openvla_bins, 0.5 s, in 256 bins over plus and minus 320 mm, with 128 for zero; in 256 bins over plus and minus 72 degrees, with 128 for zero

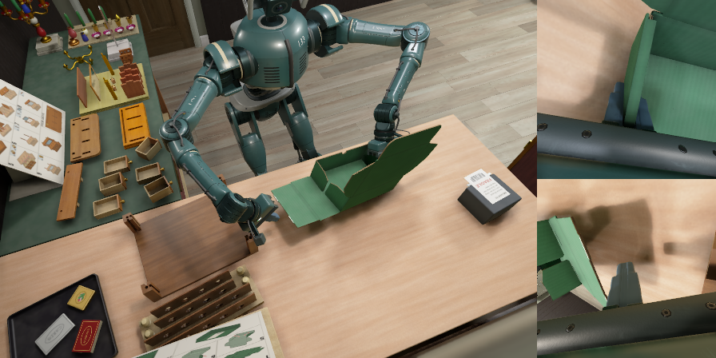R 18 116 983, 53 21 82, -68 69 26, 0. L 402 -24 1144, 8 92 39, -84 27 -48, 9. Base. Camera 968, -5 -57 -82

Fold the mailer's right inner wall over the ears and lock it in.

147 119 135 128 128 128 1 128 129 128 136 138 120 0 128 128 128
